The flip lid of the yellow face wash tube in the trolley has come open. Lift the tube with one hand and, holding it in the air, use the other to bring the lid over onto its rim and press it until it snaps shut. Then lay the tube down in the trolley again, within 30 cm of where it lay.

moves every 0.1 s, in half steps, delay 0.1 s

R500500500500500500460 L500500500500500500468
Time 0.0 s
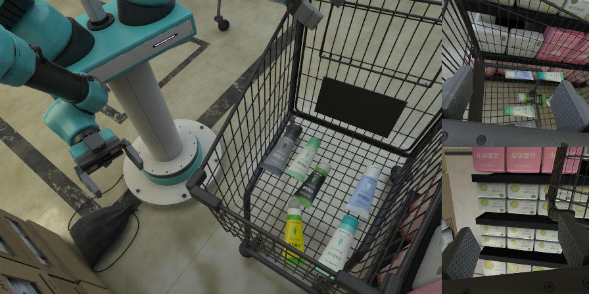C555 R429628321564529429568520570094 L547591392564543437431497427095

R506496504494498506460 L496508482502506504500
R514490510486496514460 L490520456508518508500
R518486516478494522460 L486532436510526512500
R520484518476494524460 L482540430512528514500
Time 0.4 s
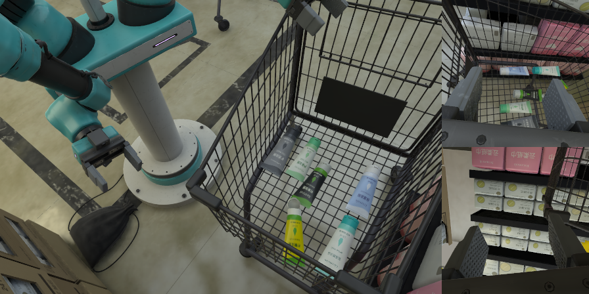C555 R431627322564528429565529570069 L546594386557548433425497434069

R522484518476494526460 L480546426514530516500
R524484518474494526460 L478548424516530514500
R524484520474494526460 L478554426516530514500
R522484520476494526463 L478556428516530514500
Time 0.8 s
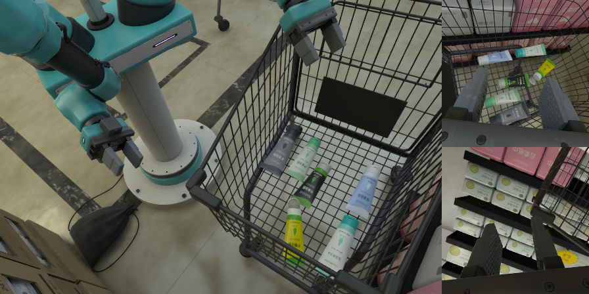C555 R437623327562527426552556564028 L541605368533562429412494453063

R522482518476494526500 L478560428518528512500
R522482518474494524500 L478564426520528512500
R522484518474492524500 L478570426520528510500
R522484518474492526500 L478572428522526508500
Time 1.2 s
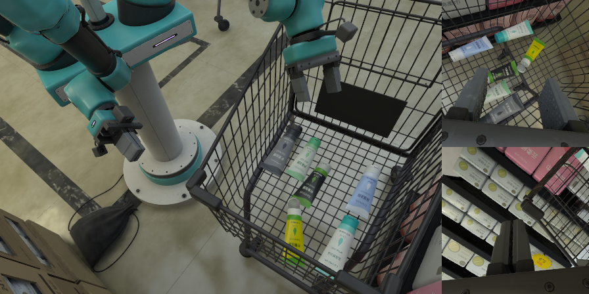C555 R441620330561524424539574555000 L537617354515573433405491469063

R522482518476494526500 L478574428522526508500
R524484520476494524500 L480574432522524506500
R524484518476494524500 L482576436524522502500
R522484518474494526500 L480580436524522502500
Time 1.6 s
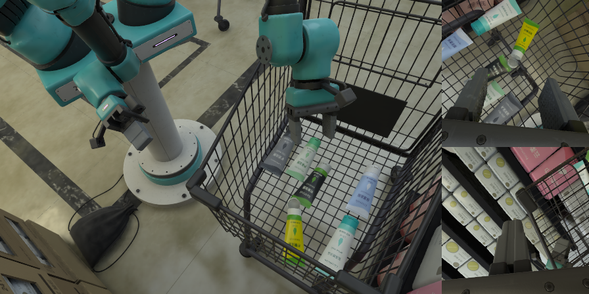C555 R446616335560521423518590539000 L532635337498585447401491488063

R522482518474494526500 L480584440524522500500
R522482520474494526500 L480586444524520498500
R524482520476494526500 L484586448524518496500
R524484518476492526500 L484590450526518496500
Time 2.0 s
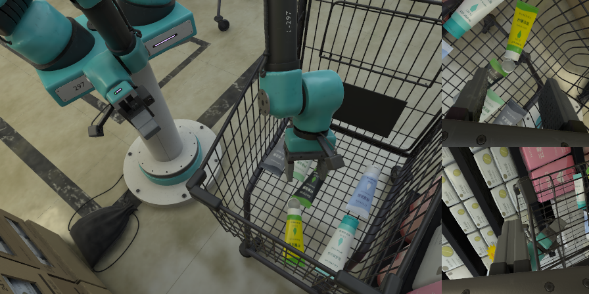C555 R451612339559518422498598521000 L528654324492593465400492502063

R522484518476492524500 L486592458526518494500
R522484520474494524500 L488596466526516492500
R522486518478494522500 L492588480524512490500
R518488514482496520500 L496574490522510490500
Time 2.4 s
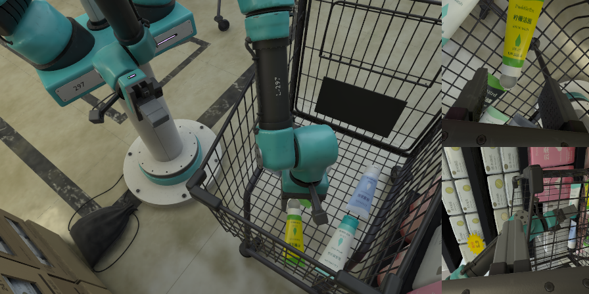C555 R456609343560515422480598503000 L525674317494599485401496513063

R512490508488496512500 L498548496514506494500
R504496504494498504500 L500518500506502496500
hold
L500500500500500500500
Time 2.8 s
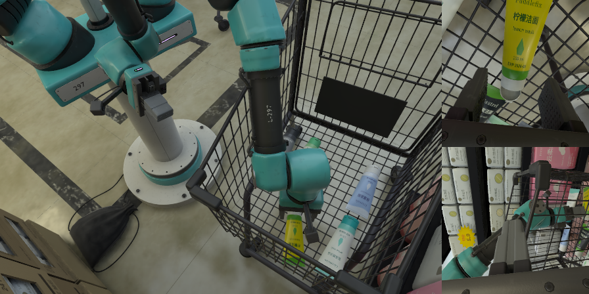C555 R458607344561514422474597497000 L525680317497600492401499515063

hold
hold
L500514500
L498538498500502500500
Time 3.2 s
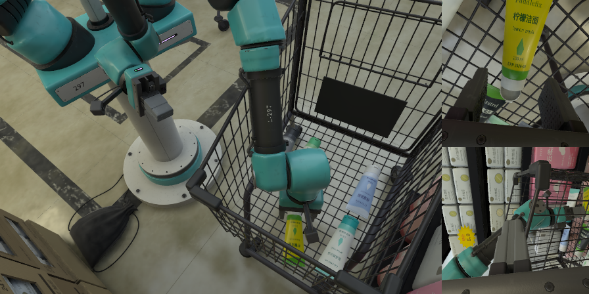C555 R458607344561514422474597497000 L525681316497600492401498515063

L496554498
L496554498500502500496
L498546498
L500534498498500500496
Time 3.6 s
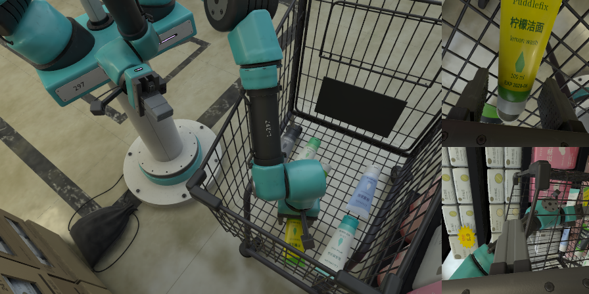C555 R458607344561514422474597497000 L524692316497600492401498517059

L500520500498500500496
L500508500500500500496
L500502500500500500496
L500500500500500500496
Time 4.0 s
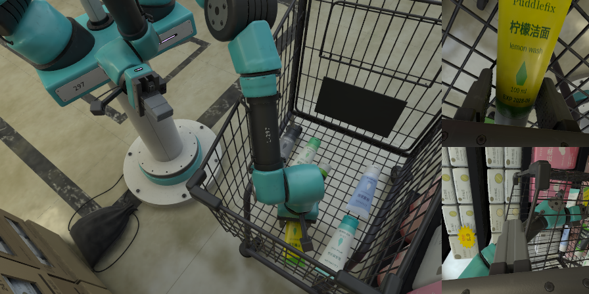C555 R458607344561514422474597497000 L524695316497600491401498517051

L500500500500500500496
L500500500500500500496
L500500500500500500496
L500500500500500500496
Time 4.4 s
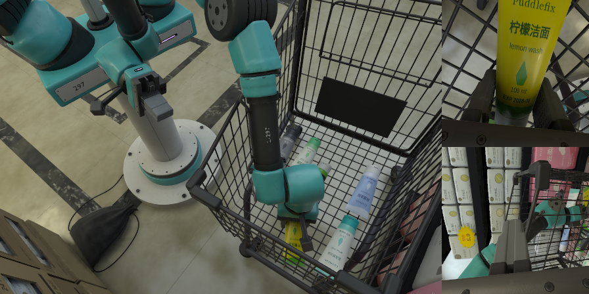C555 R458607344561514422474597497000 L524695316497600492401498517043

L500498500500500500496
R502498500498500502500 L500478500498494504500
R506498500496500506500 L500446498494486510496
R508496502494498508500 L498416500492480514500
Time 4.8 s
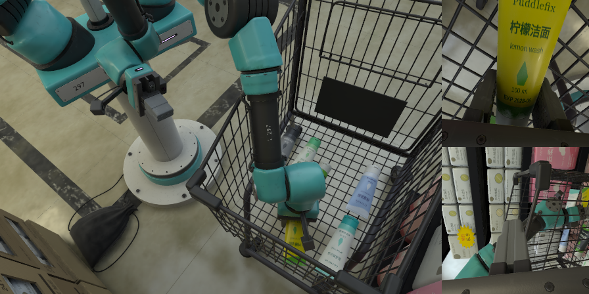C555 R458607344561514422472596495000 L524690316494599489401495512043

R508494504490496510500 L494402502490476518500
R506492506490496510500 L488394504490474520500
R506492506490498510500 L484394506492474520500
R506492506490498510500 L480394506492476520500
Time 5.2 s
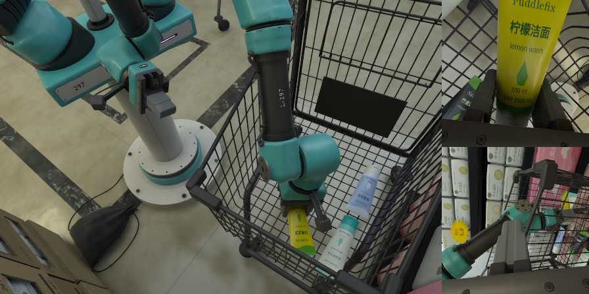C555 R460606345561513422465593488000 L522668317483597480402482494043

R506492506490496512500 L476396506492476520500
R504492504490496512500 L474398508492476518500
R504492506490496510500 L472398508492474518500
R508492506490496510500 L470398510492474520500
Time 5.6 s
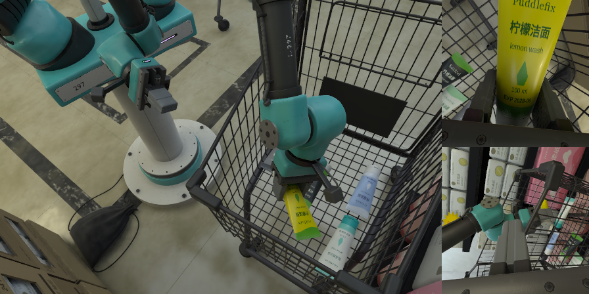C555 R461604347562512423458589480000 L516646318475592470408468478043

R510492504490496510500 L468398510492476520500
R514494504488498512500 L466396512490476522500
R518496502488498512500 L464400514490474522500
R522498502490498510500 L458402520490474522500
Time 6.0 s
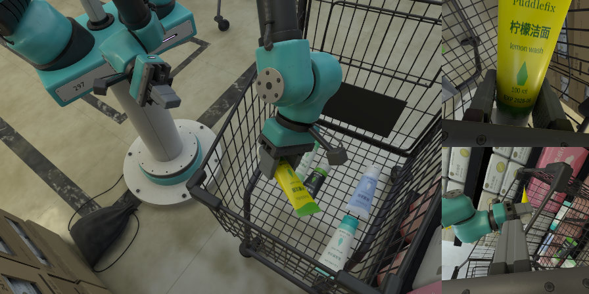C555 R464602347563511423451583472000 L509624321468585458420452464043

R522498500492498508500 L452408524492474522500
R522498500492500508500 L446416530492472522500
R518498498492500508500 L438432536494472520500
R516500500492498506500 L438448538496476518500
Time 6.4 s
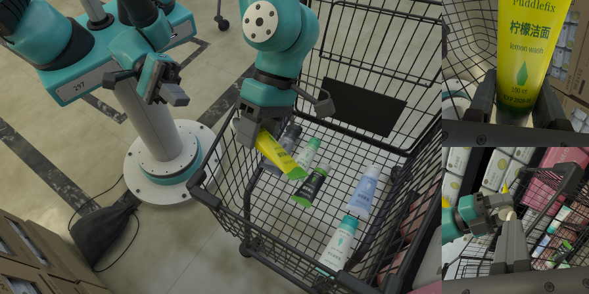C555 R468602347563510423447578467000 L498608326465578447435440454043

R514500500494498504500 L448464532496482514500
R510500500498500504500 L468480522498488510500
L486492510
hold
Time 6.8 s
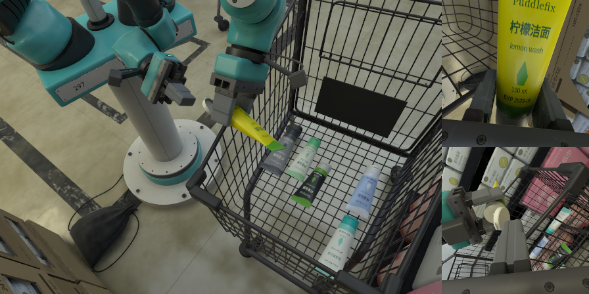C555 R471602347563510423445575464000 L489601332465573442447433448043

hold
R504500498 L500500498500500500504
R524504484496500506500
R544504472494502510500
R548490480498502508500
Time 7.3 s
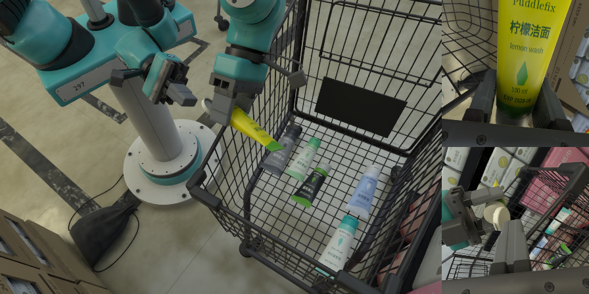C555 R474603345563510423442573463000 L489601332465573442447433448042

R544474498
R536468508502502502500
R532470508
R528476504
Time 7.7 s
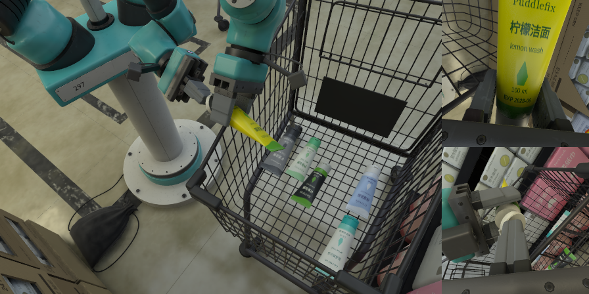C555 R483597344561512422440571464000 L489601332465573442447433448042

R524484498
R516492494
R512498490 L500498502
R512502486500500500500 L496498506
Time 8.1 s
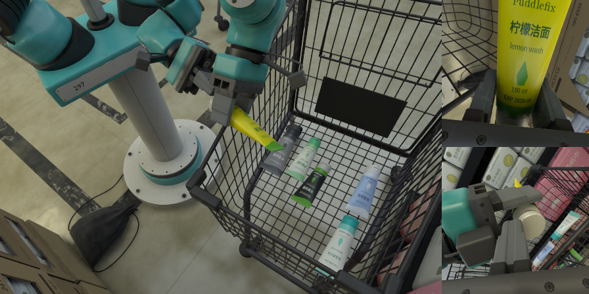C555 R487594344561512422440571464000 L489601332465573442447433448042

R508504484 L494496508
R506506484 L494494512
R508506482 L494494514
R508506482 L492494514500502500500
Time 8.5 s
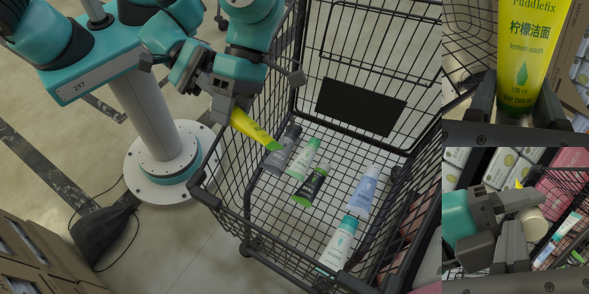C555 R488594343561512422440571464000 L489601332466573441447433448042

hold
R508504482
L494494514
R504504488
R478502512 L498498508
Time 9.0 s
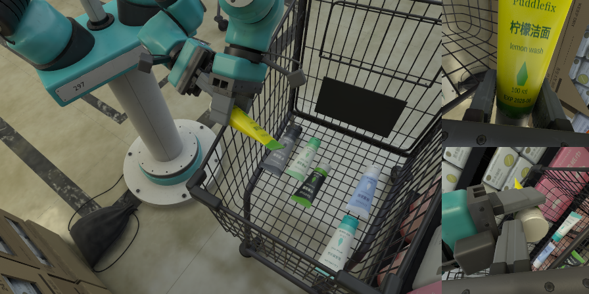C555 R488594343561512422440571464000 L489601332466573441446433448042

R446500536498500504500 L504502500
R418504542490498514500 L526506488498506496500
R404510530482498524500 L542518482498512492500
R400520503478496526500 L560532476498518486500
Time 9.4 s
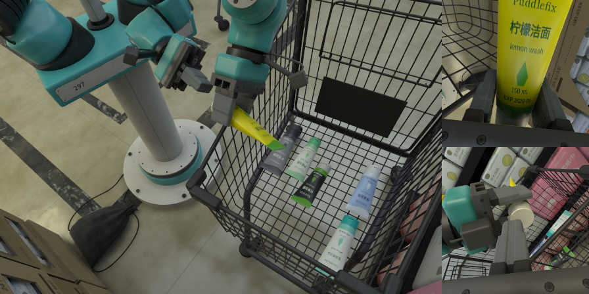C555 R478595349561513422437567461000 L490601332465573442445434450042

R402526482480496524500 L570546474498524480500
R424526472486498518500 L564564480500526478500
R446522474490498512500 L552578488500526478500
R470512484494500506500 L540592494504528476500
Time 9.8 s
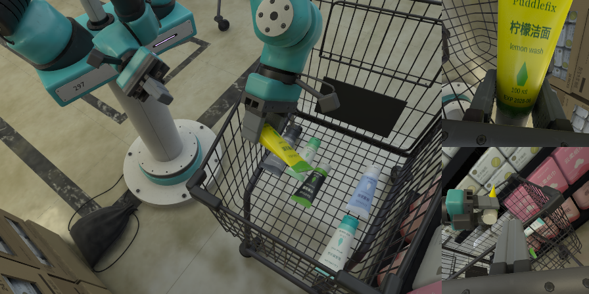C555 R459600347561513422428550452000 L504611327465578447429442461042

R490502494 L530598498506526476500
L524602494508526478500
R500500500 L524606490510526478500
L524602486510524478500
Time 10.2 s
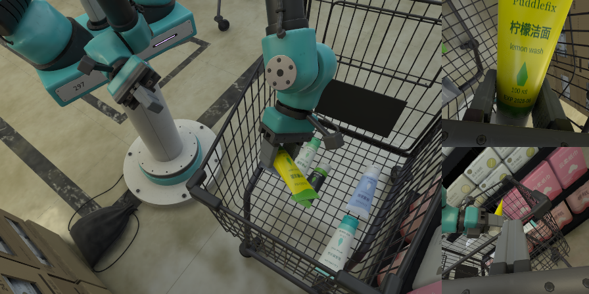C555 R455601345561512422427546450000 L512635325470586459412458477042

L522602484510524478500
L522602482510524478500
L522602480510524480500
L520604480510524480500
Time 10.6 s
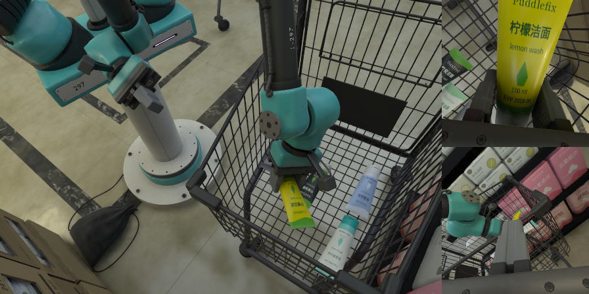C555 R455601345561512422427546450000 L517655322477592470405472489042

L518604480510522480500
L516598484510520480500
L514598488510522480500
L508586490508518482500
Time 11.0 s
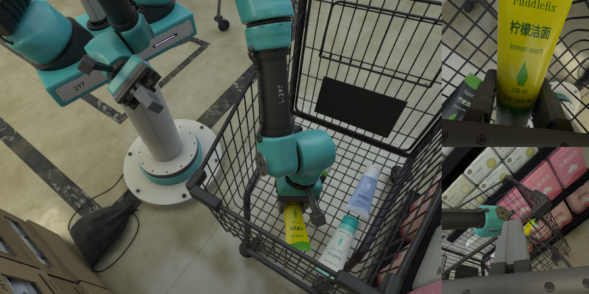C555 R455601345561512422427546450000 L522680318487598483401488506042

L506572494508514486500
L504550496506510490500
L500538500504508492500
L498518500
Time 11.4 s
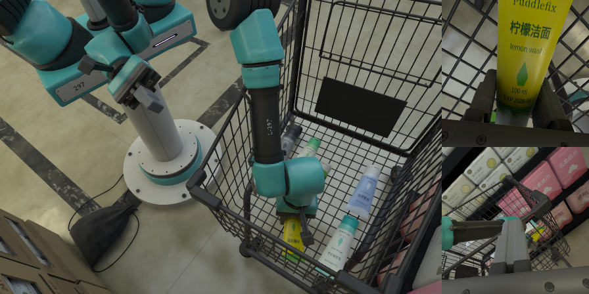C555 R455601345561512422427546450000 L523694317495599490401497515042

hold
hold
L500502500500500502520
hold
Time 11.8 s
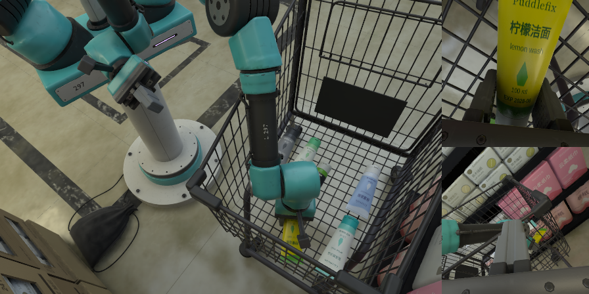C555 R455601345561512422427546450000 L523695317497599490401499516042

hold
hold
hold
hold
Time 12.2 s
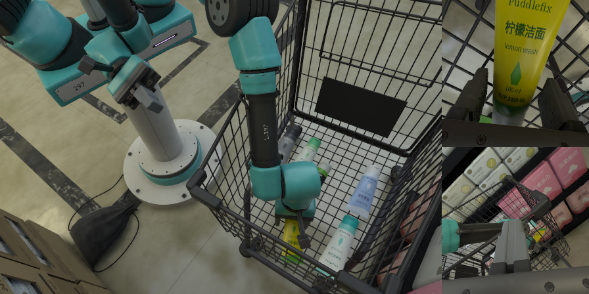C555 R455601345561512422427546450000 L523695317496599490401498516062

L502484500
L502452502
L502422504
L502408508
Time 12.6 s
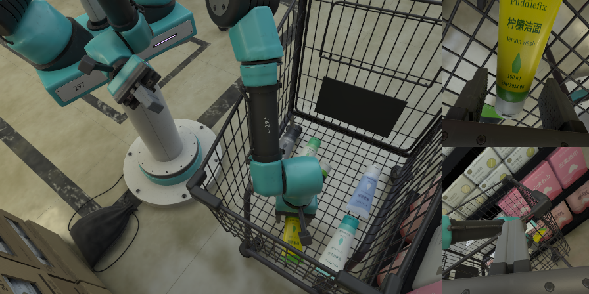C555 R455601345561512422427546450000 L523688317496599490401498516062

L502402514500500500532
L502398518
L502408520
L504422520
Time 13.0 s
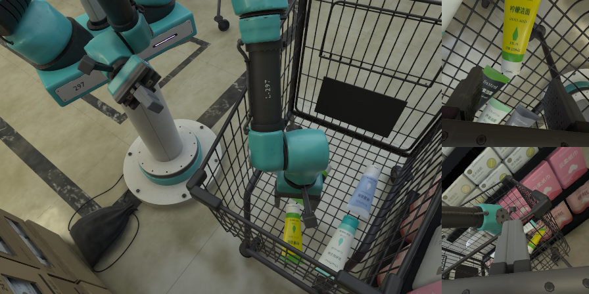C555 R455601345561512422427546450000 L524665321497599489401499516082

L504446516
L502474508
hold
hold
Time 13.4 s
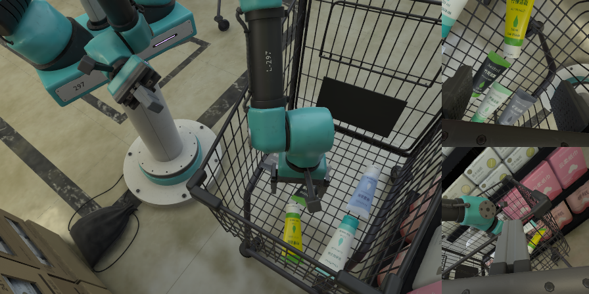C555 R455601345561512422427546450000 L524658323496599490401498516094

hold
hold
hold
hold
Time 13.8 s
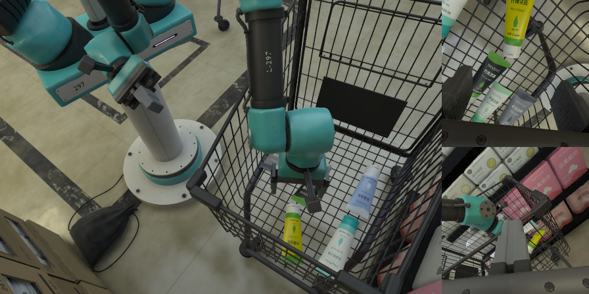C555 R455601345561512422427546450000 L524658323496599490401498516094

hold
hold
hold
hold
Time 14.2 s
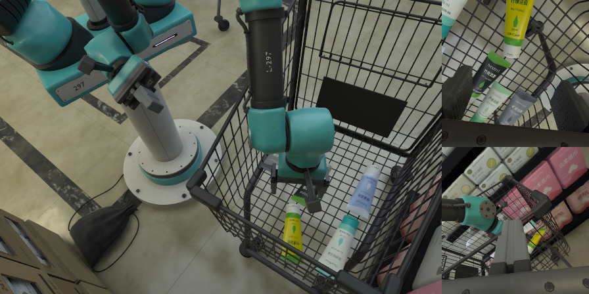C555 R455601345561512422427546450000 L524658323496599490401498516094

done
